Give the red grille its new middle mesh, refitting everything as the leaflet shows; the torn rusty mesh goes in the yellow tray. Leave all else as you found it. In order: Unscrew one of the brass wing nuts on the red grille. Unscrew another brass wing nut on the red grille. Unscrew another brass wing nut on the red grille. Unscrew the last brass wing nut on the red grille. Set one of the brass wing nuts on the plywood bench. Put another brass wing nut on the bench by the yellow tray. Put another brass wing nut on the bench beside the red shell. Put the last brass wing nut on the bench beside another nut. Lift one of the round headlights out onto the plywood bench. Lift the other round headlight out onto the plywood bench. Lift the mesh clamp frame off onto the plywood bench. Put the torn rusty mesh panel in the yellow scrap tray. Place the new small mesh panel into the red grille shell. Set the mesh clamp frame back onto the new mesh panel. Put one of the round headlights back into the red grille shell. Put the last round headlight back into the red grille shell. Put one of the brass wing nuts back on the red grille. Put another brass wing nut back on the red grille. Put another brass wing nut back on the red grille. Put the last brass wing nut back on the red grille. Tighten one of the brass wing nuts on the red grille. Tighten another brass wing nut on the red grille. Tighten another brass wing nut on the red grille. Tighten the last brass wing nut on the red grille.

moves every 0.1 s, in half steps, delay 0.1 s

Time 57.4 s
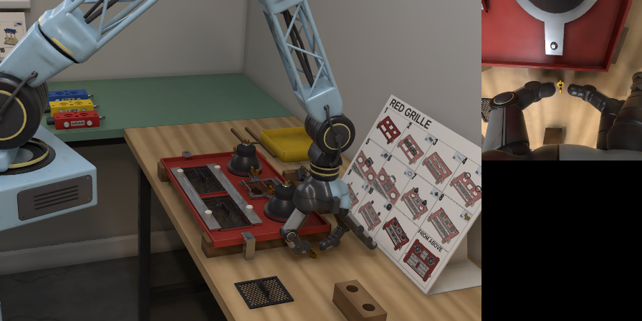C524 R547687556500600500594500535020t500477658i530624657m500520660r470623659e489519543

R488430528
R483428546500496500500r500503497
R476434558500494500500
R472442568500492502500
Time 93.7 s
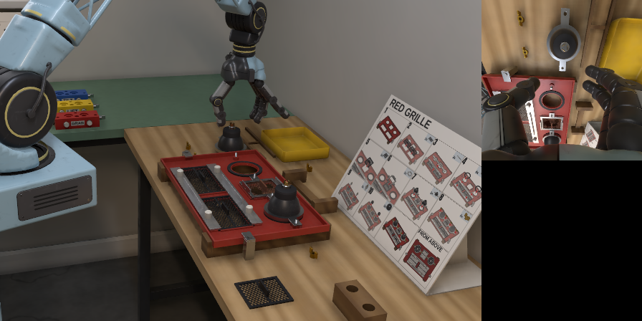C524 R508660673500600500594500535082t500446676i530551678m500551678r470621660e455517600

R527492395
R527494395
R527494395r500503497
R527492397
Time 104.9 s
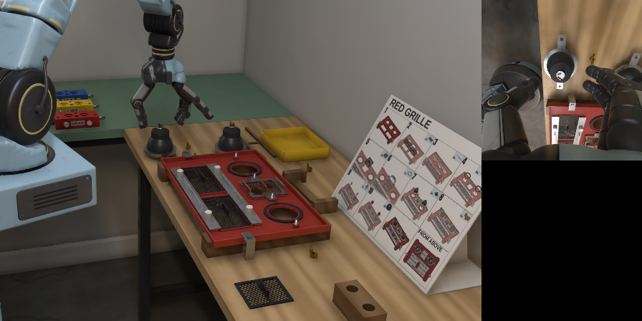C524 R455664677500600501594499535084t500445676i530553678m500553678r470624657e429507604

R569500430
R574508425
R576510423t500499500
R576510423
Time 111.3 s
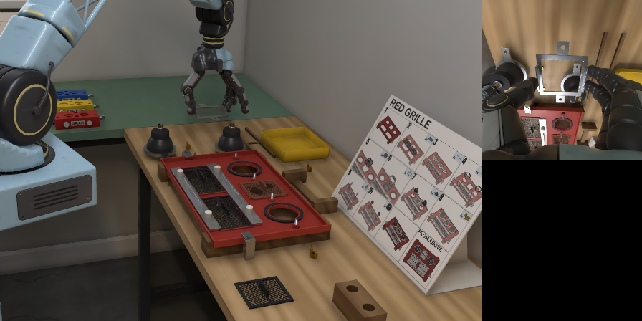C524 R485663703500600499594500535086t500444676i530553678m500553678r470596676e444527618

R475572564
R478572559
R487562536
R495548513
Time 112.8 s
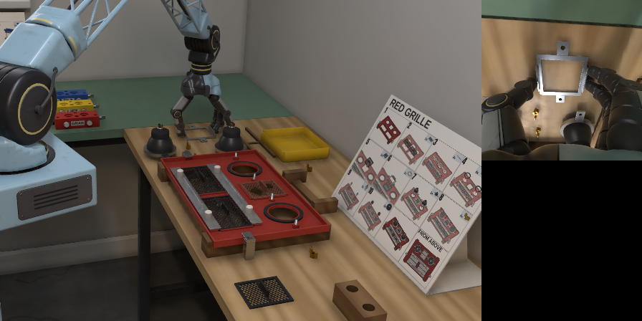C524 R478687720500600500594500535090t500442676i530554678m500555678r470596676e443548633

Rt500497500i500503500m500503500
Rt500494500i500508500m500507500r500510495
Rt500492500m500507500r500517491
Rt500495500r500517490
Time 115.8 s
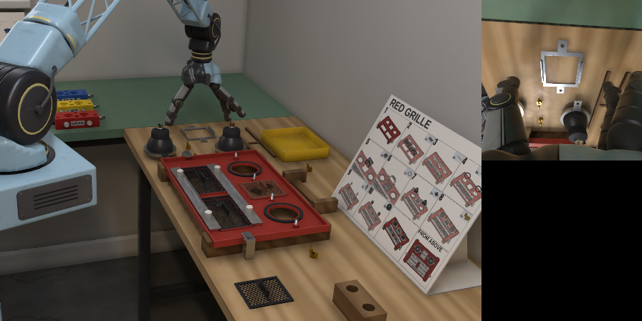C524 R478678719500600500594500535152t500407675i530622660m500591678r470625657e442543631

R517470456t500509500m500492499
R527454434500500498500t500510500m500490500
R532444423t500510500m500490500
R531444414500500498500t500509500m500490500
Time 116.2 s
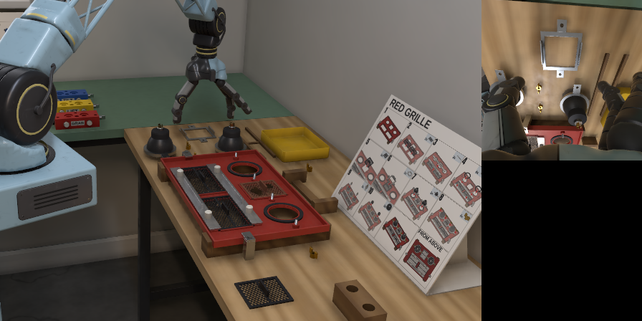C524 R483671709501600501594499535138t500418676i530624657m500580678r470625657e443535625

R534450411t500507500m500490500
R535464407t500506500m500489500e515446436
R538480403498500500500t500506500m500489500
R540496400498500498500t500507499m500489500
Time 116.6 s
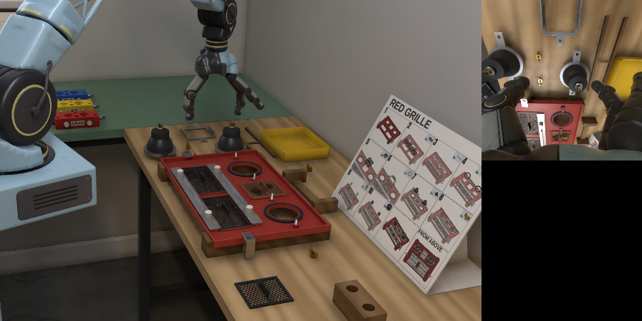C524 R491661689502600501594497535117t500427677i530625657m500567678r470625657e445520611

R538504400t500507499m500489500
R538510400500500498500t500508499m500489500
R540512400t500508500m500488500
R538512400t500509500m500488495
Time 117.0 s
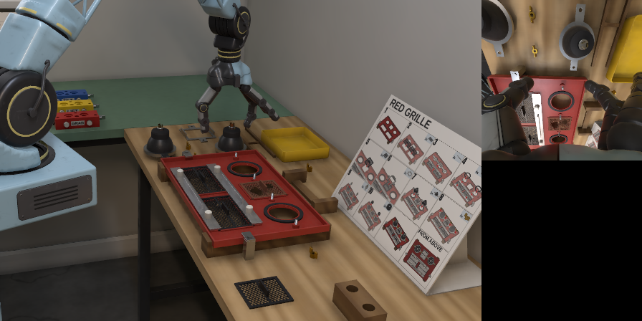C524 R500663668504600502594496535095t500435676i530625657m500553678r470625657e449513600

R538514400498500498500t500509500m500488490
R538514402t500509500m500489486
R538514402500500498500t500509500m500490487
R538514400t500509498m500491491
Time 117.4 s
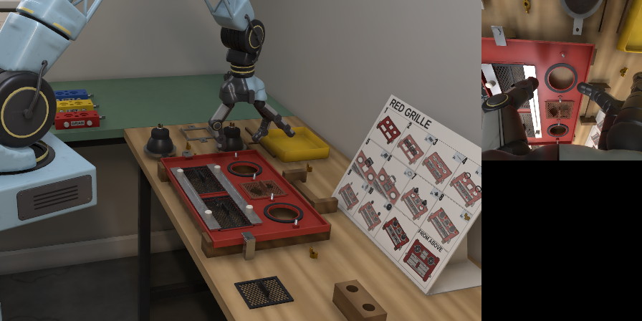C524 R509666646505600502593494535069t500445676i530625657m500537666r470625657e453509590

R538514400500502498500t500510493m500491496
R538514402t500511488m500491499
R535514405500500498500t500511485m500495500
R529520424t500510488m500495500
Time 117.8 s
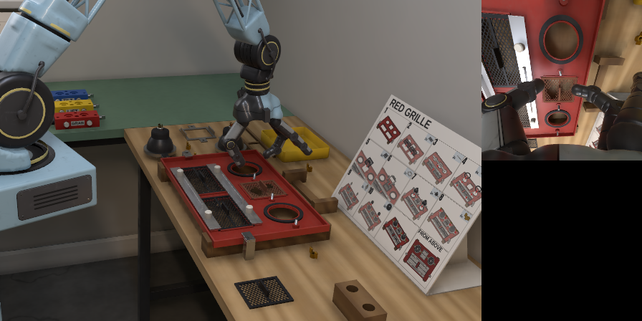C524 R518669625507600503594493535045t500458668i530625657m500526660r470625657e459507580

R518524451498500498500t500509493m500495500
R509518477t500507498
Rt500506500
Rt500506501
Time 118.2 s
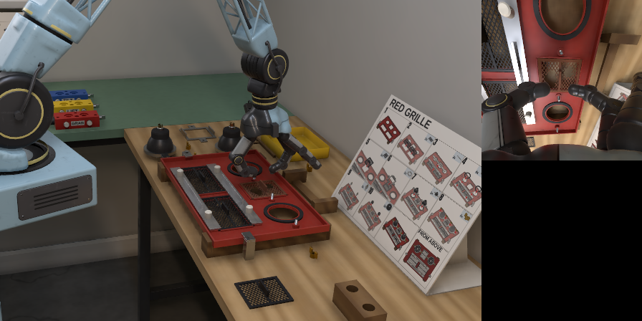C524 R522673616508600503593492535029t500469657i530625657m500521660r470625657e464508575

R500500500t500506500m500498500
Rt500505500
Rt500505500
Rt500504500
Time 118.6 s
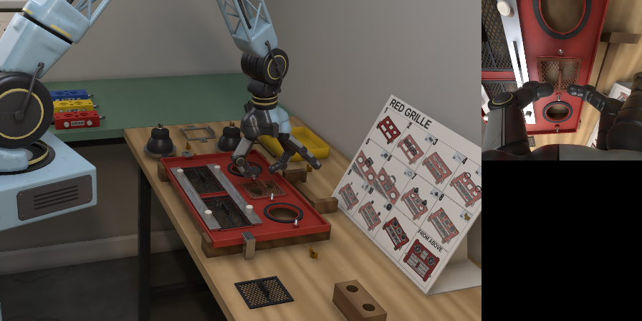C524 R522673615508600503593492535021t500475658i530625657m500519660r470625657e463508575

Rt500500499m500498499
Rt500503498i500497503m500492497r500496503
Rt500502500i500500501m500500501r500501500
Rt500503499i500498502m500496499r500499501
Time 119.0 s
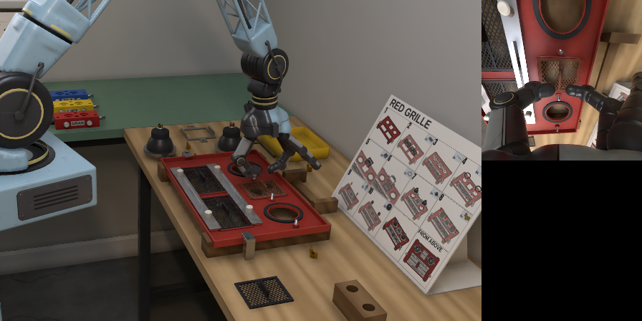C524 R522673615508600503593492535014t500478657i530624658m500515659r470622659e463508576

Rt500501501i500501499m500504502r500502498
Rm500503501
Ri500505496
R500502500
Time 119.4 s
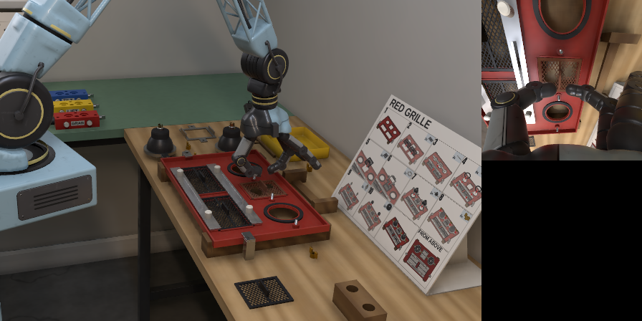C524 R522673615508600503593492535015t500479658i530622660m500518660r470624657e463508576

R500516500i500502498
R500530500
R500534500
R498528500
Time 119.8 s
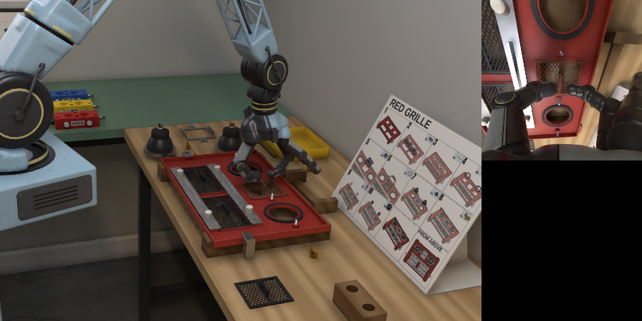C524 R522677615508600503593492535016t500479658i530625657m500518660r470624657e465510577

R498522500
R500518500
R500512500
hold
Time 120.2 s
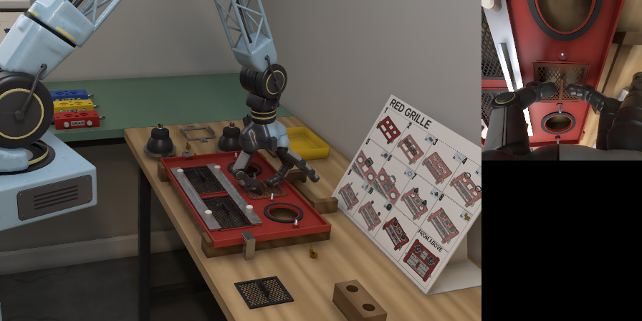C524 R522682615508600503593492535016t500479658i530625657m500518660r470624657e468513579

hold
Rt500504500m500496500
Rt500505500m500495500
Rt500505500m500495500
Rt500504500m500495500
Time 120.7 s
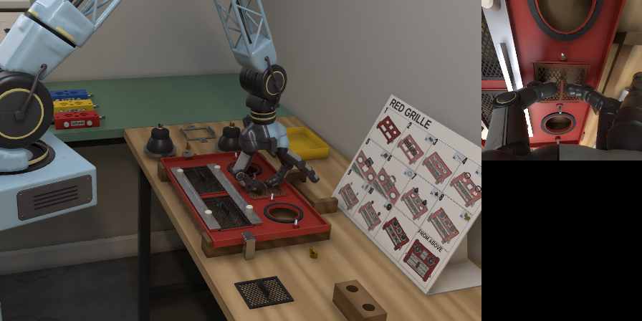C524 R522682615508600503593492535011t500482658i530625657m500516660r470624657e468513579

Rt500504500m500495500
Rt500504500m500495500
Rt500504500m500495500
Rt500500499m500498498r500500501
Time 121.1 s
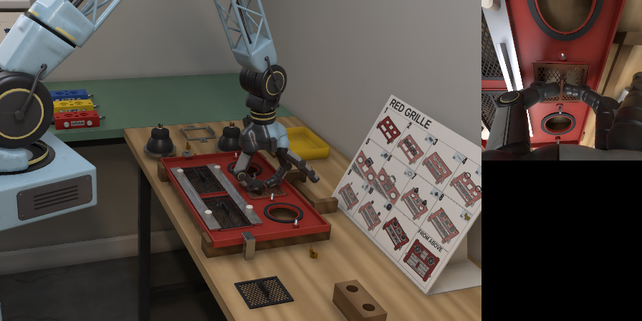C524 R522682615508600503593492535001t500486658i530625657m500510661r470624657e468513579

Rt500501498i500496504m500495497r500498502
Rt500502497i500493506m500494495r500493506
Ri500493506m500495497r500493506
Rt500503498i500492506m500494497r500492506
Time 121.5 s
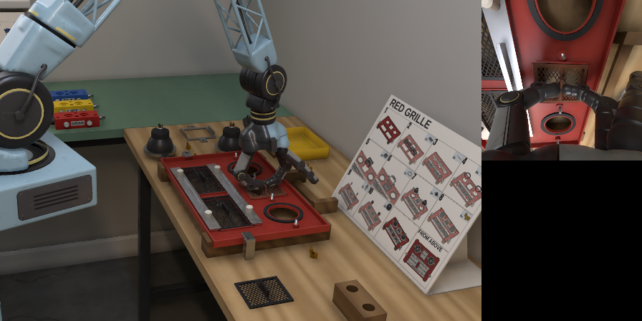C524 R522682615508600503593492535000t500486657i530620661m500509660r470621660e468513579

Ri500492506r500492506
Rt500503499i500492506r500492506
Ri500492505r500492505
R500494500i500492505r500492505
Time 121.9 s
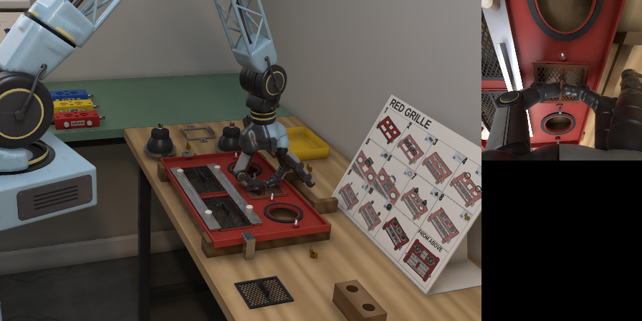C524 R522682615508600503593492535000t500486657i530611668m500509660r470611667e468513579

R500484500i500494504r500492505
R501468504i500493504r500492505
R504452511i500496502r500492504
R507454524500492500500
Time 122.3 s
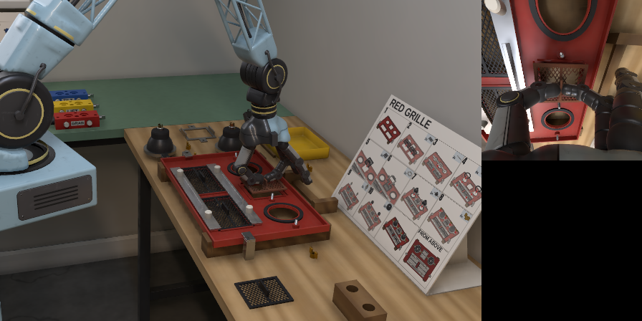C524 R522677616508600503593492535000t500486657i530602673m500509660r470602673e466511578

R513476539500478500500i500498501r500496502
R518496553500468502500i500497501r500497501
R522500564500464502500
R523498570500464500500
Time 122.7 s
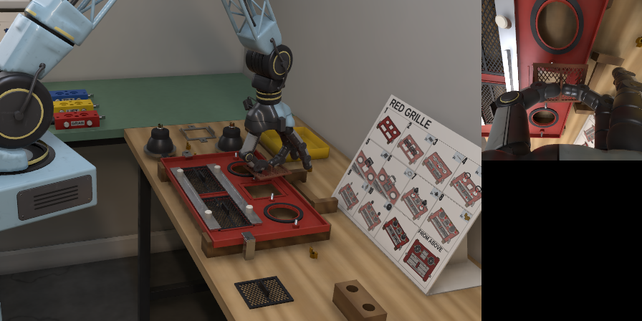C524 R525673626507600504586492551000t500486657i530598675m500509660r470596676e466510577

R522500572500464498500i500497501e531528508
R525500570500464500500e531530508
R525500568502466500500
R522500572502464500500
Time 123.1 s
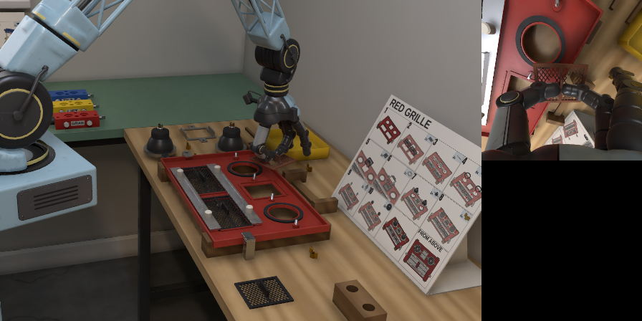C524 R530672641505600505568493573000t500486657i530596676m500509660r470595676e472516580

R522500572500464498500
R525500570500466498500
R525498570502466500500
R523500568502464500500
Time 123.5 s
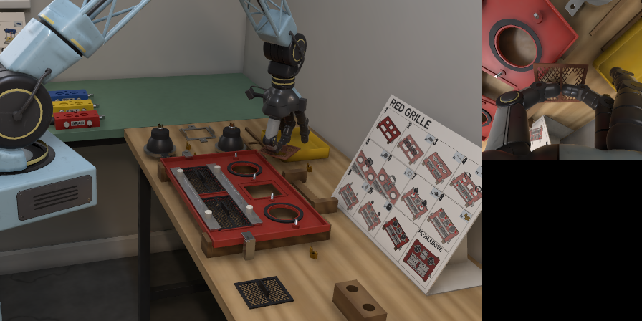C524 R534672658504600507546493588000t500486657i530595676m500509660r470595676e478524584

R520500561500464500500
R520502563500464498500
R524502572502466498500
R525506578502466500500
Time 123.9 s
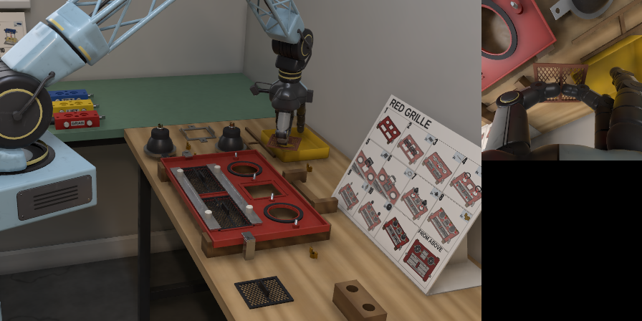C524 R539673672502600507520492598000t500486657i530595676m500509660r470595676e484534589

R525508578500466500500
R524508576500464498500
R523508570502464498500
R523508568502466498500
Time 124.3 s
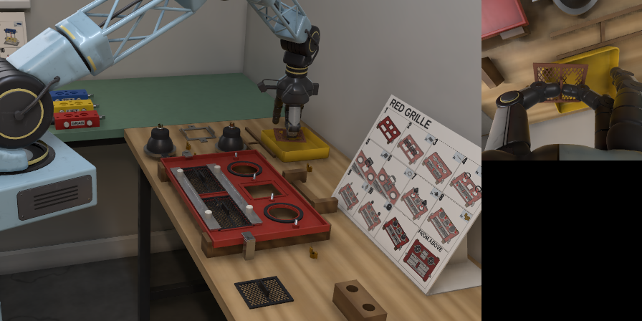C524 R544674689499600508493492599000t500486657i530595676m500509660r470595676e489548597

R525510570500466498500
R520508565500468500500
R515508548500476500500
R511504529502484498500
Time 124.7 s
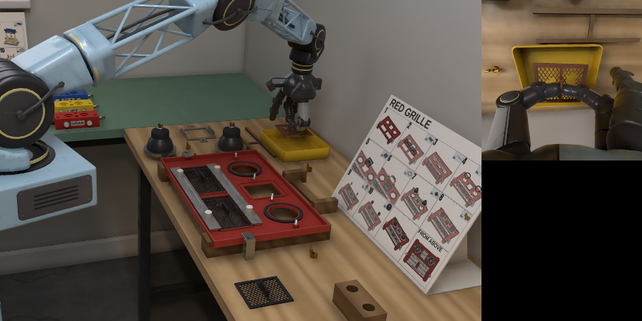C524 R548676704496600507469492595000t500486657i530595676m500509660r470595676e491566606

R505502513
hold
R500498500
hold
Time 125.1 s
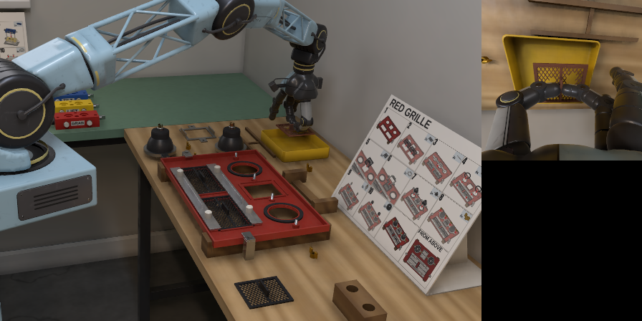C524 R549677706497600508464492593000t500486657i530595676m500509660r470595676e490571609

hold
R495516495
R490534490
R493546493500502500500
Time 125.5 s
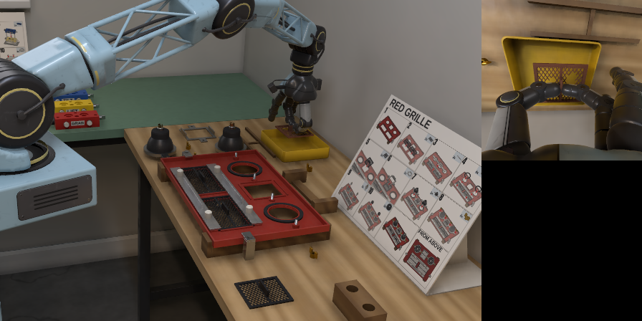C524 R548679706497600508464492593000t500486657i530595676m500509660r470595676e490571609

R498546498
R500538500
R500526500
R500512500
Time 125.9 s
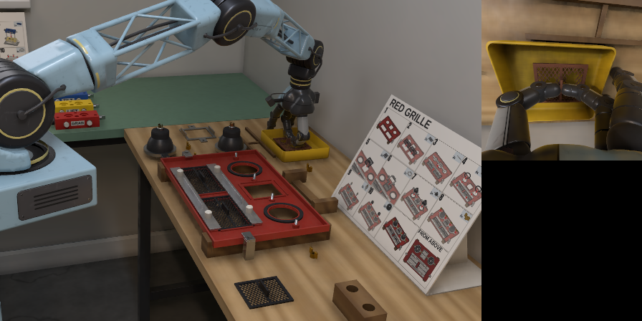C524 R548688705497600508465492593000t500486657i530595676m500509660r470595676e491574609

hold
hold
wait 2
Rt500502499m500497499
Rt500500499m500499500
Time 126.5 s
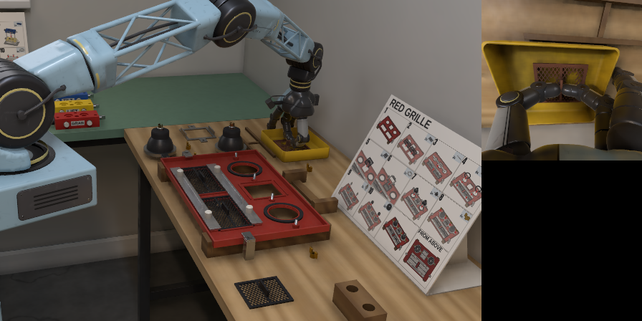C524 R548689705497600508465492593000t500486657i530595676m500509660r470595676e491575609

Rt500499500m500501500
Rt500499500
Rt500499500m500501499
Rt500498500m500501500
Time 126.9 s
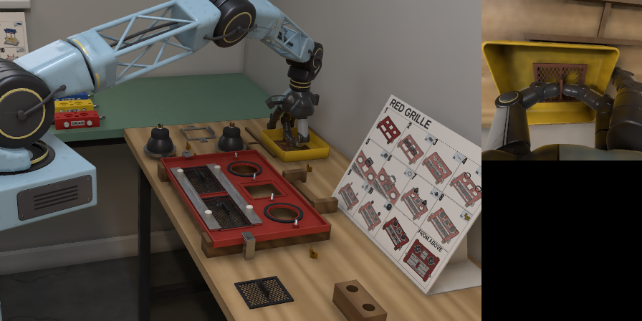C524 R548689705497600508465492593002t500485658i530595676m500511660r470595676e491575609

Rt500494500i500502499m500506500r500502499
Rt500493500i500515492m500508500r500515492
Rt500496500i500517491r500520489
Rt500499500i500516490r500520488
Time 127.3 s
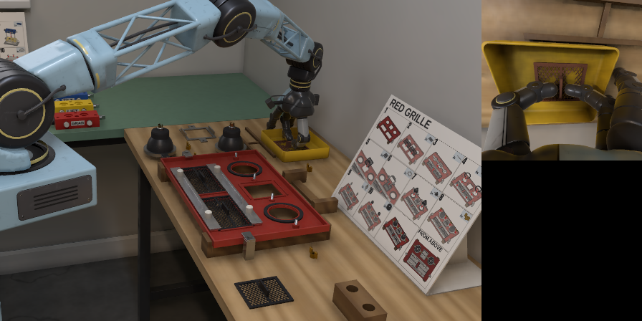C524 R548689705497600508465492593014t500479658i530603672m500516660r470603672e491575609

Ri500515489m500501500r500514490
Ri500512490r500510492
Ri500509493
Rr500504496
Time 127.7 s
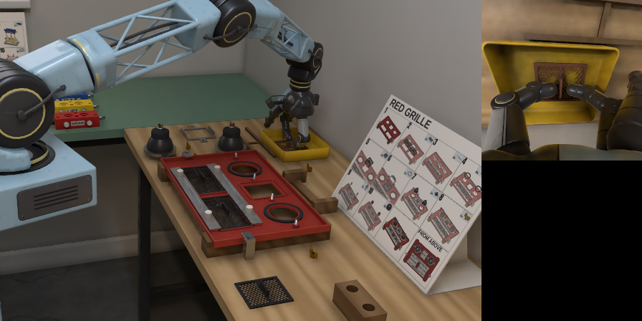C524 R548689705497600508465492593016t500479658i530621660m500519660r470622660e491575609

R498486500i500502498
R498462498
R497446483500502500500
R494450460500508500500
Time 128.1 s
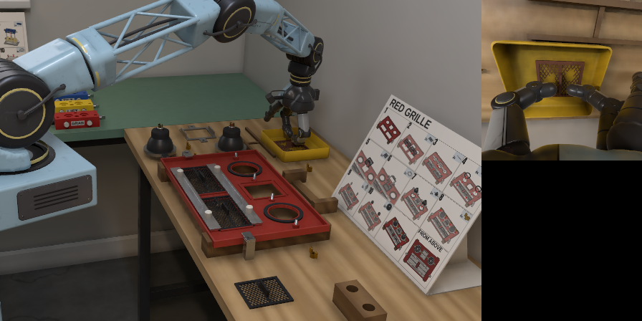C524 R547684704497600508465492593016t500479658i530624657m500519660r470624657e491573609

R489462435500516500500i500501500e505418446
R483478411500522500500e505412434
R482488396500526502500
R480490394500526502500
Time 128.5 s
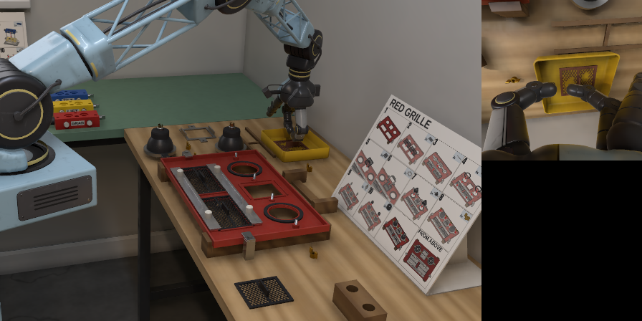C524 R545677689499600509478491597016t500479658i530626656m500519660r470624657e492555598

R480490394500526502500
R480490394498526502500
R480490394498526502500
R480490394500526502500
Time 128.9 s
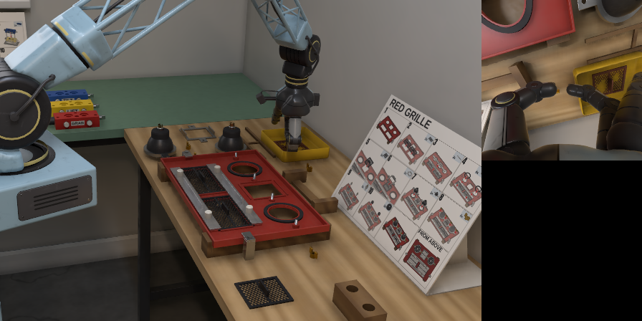C524 R541675665501600509498491600016t500479658i530625657m500519660r470624657e489538584

R482492396500524502500
R484494399498520502500
R481496400498522502500
R481498400500526502500
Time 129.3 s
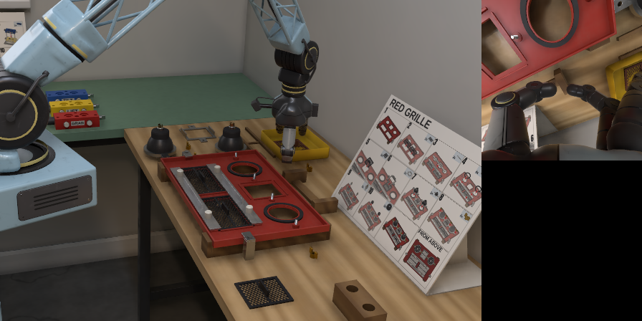C524 R538673643502600508516491598016t500479658i530625657m500519660r470624657e485525573

R482498396500528502500
R480500396500526502500
R480500396498524500500
R480500394498526500500
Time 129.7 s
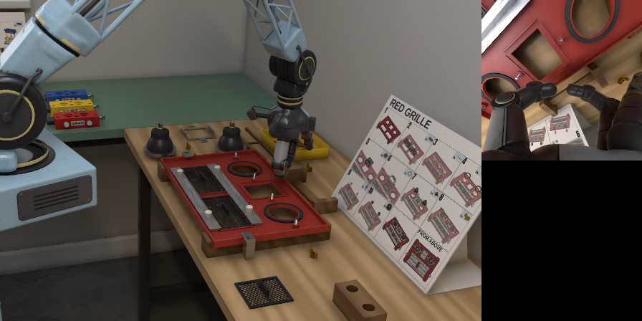C524 R534673620503600508536491593016t500479658i530625657m500519660r470624657e480516563

R480500396500526502500
R480500394500526502500
R480500394500526502500
R480500396498526502500
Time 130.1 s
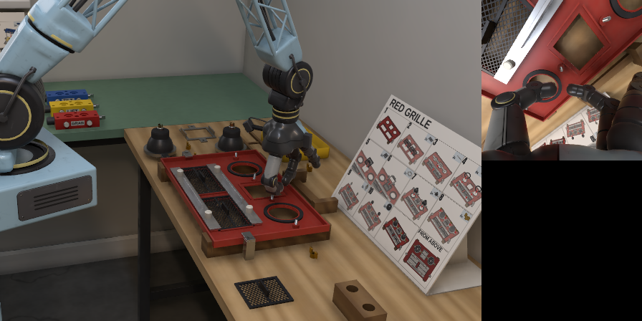C524 R531673597505600508554491584016t500479658i530625657m500519660r470624657e475509553

R480500394498526500500
R480500394500524500500
R480500394500524502500
R482500394500526502500
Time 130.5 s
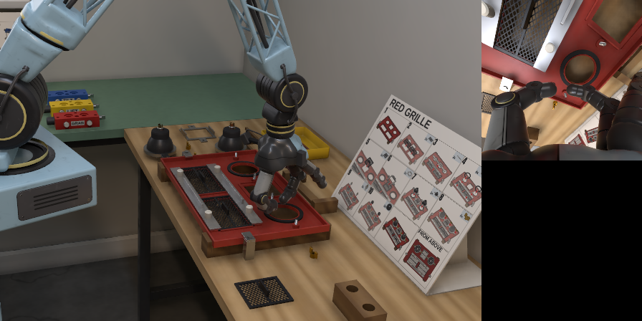C524 R527673573506600507569491572016t500479658i530625657m500519660r470624657e471504543

R482500398498526500500
R481500400498526500500
R481506400500524502500
R482516398500524502500
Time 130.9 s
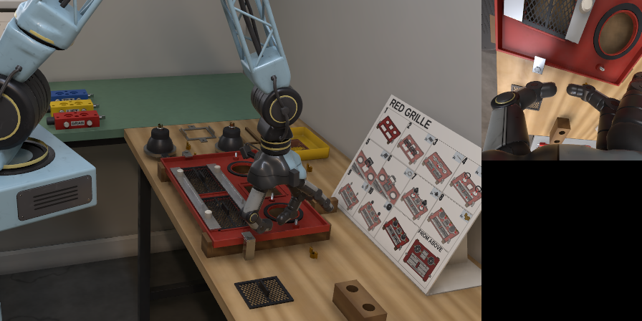C524 R524673551507600505582491557016t500479658i530625657m500519660r470624657e468501533

R482522398498524500500
R481528400498524500500
R483528411500522500500
R486524428500518500500
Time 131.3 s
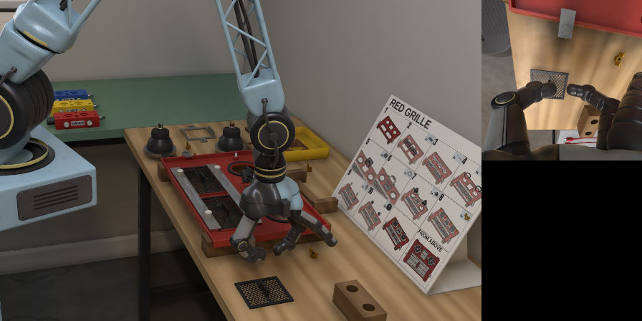C524 R521679529508600504591492541016t500479658i530625657m500519660r470624657e469502523

R491514455498512500500
R495504483
hold
hold
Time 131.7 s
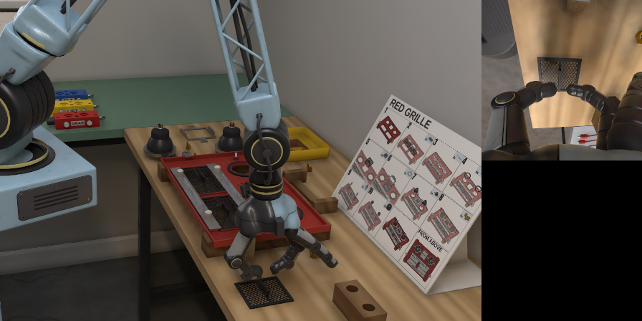C524 R519681520508600503593492535016t500479658i530625657m500519660r470624657e471504517

hold
R500518500
R500534502
R500536502
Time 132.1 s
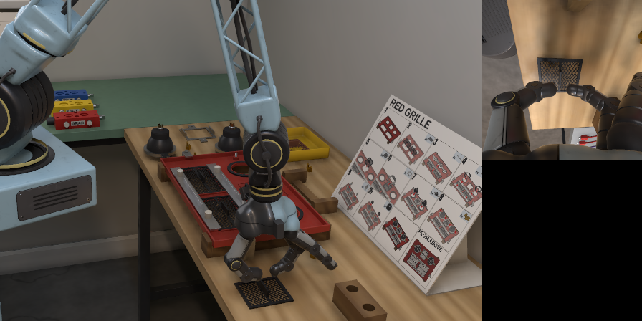C524 R519684520508600503593492535016t500479658i530625657m500519660r470624657e472505517

R498528500
R498522500
R500518500
R500510500
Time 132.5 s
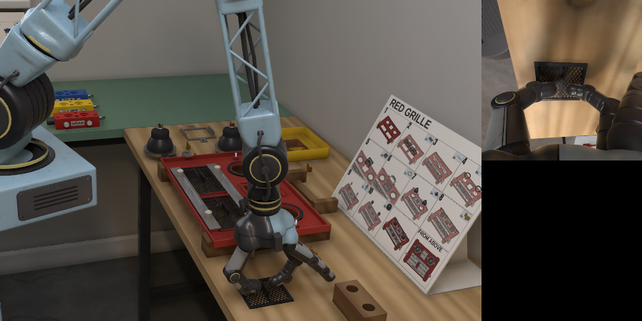C524 R519690521508600503593492535016t500479658i530625657m500519660r470624657e478510517

R500502500
Rt500501500m500498500
Rt500505500m500495500
Rm500495500
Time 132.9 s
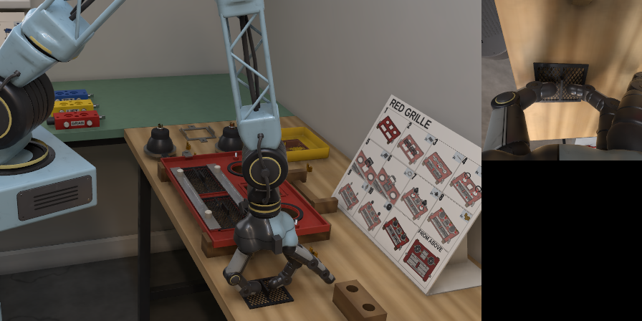C524 R519690521508600503593492535014t500480657i530625657m500518660r470624657e479511517

Rm500495500
Rt500503500m500495500
R500500500t500503500m500495500
Rt500504500m500495500
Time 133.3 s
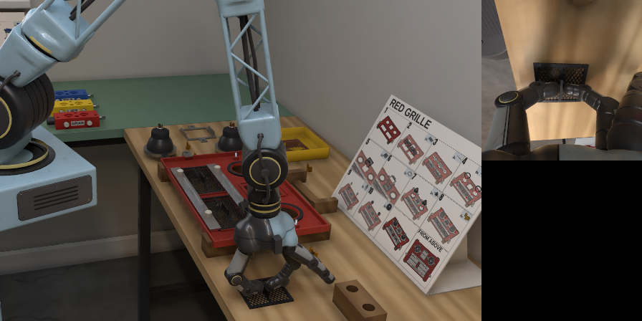C524 R519690521508600503593492535004t500484658i530625657m500511660r470624657e479511517

Rt500504500m500499500
Rt500500499m500498498r500500501
Rt500501498i500496503m500495496r500497503
Ri500491507m500493496r500493506
Rt500503498r500493506
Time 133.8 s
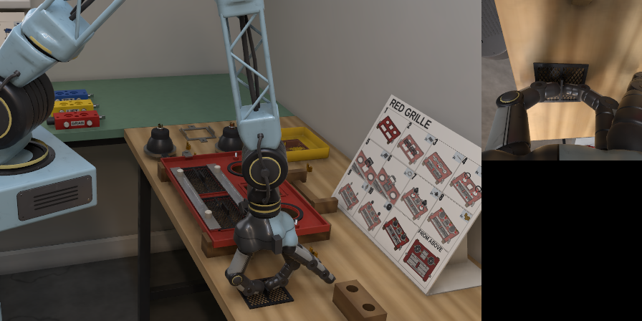C524 R519690521508600503593492535001t500486658i530624658m500510660r470624657e479511517

Rt500503499i500492506m500495498r500492506
Ri500492506r500492506
Ri500492505r500492506
R500498500i500492505r500492505
